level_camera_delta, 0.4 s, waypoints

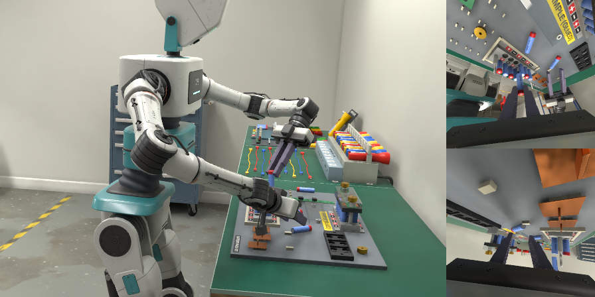R 234 497 1546, 50 48 72, -82 0 57, 44. L 180 402 1717, -43 74 -52, 74 -5 -68, 17. Base. Camera 554, 1 19 98, 100 -5 0

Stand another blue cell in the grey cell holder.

R500500500 L498503499500499507483 B499500500
